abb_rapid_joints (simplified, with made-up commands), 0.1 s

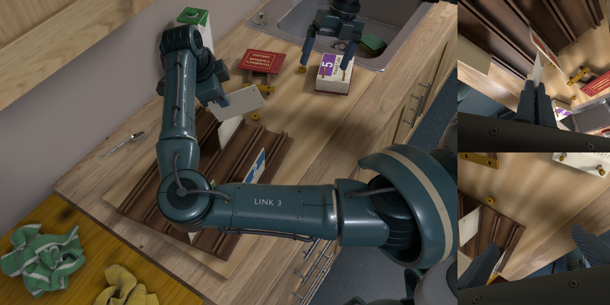R joints 96 14 -88 67 -68 81 -114, 527 24 176, -10 38 -92, -24 -91 -35, 101. L joints 89 62 -71 89 105 -93 -79, 498 311 208, 10 -35 -93, 94 -27 21, 2. Torso joints 441. Base. Camera -187 559 878, 61 -22 -76, -43 -90 -8
T_ROB_R: MoveAbsJ [96.0,13.8,-88.4,67.0,-67.9,80.6,-114.2], v10, fine, tool0;
T_ROB_R: g_MoveTo 101.1;
T_ROB_L: MoveAbsJ [88.9,62.0,-71.1,88.7,104.8,-92.8,-78.6], v10, fine, tool0;
T_ROB_L: g_MoveTo 2.4;
Set_torso [441.3];
Set_base [0.0,0.0,0.0];

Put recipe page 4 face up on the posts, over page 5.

T_ROB_R: MoveAbsJ [96.0,13.8,-85.8,69.3,-66.2,79.7,-116.5], v200, fine, tool0;
T_ROB_L: MoveAbsJ [87.9,61.4,-70.2,91.3,106.9,-89.6,-84.2], v200, fine, tool0;
T_ROB_L: g_MoveTo 0.4;
Set_torso [439.6];
Set_base [0.0,-0.2,0.0];
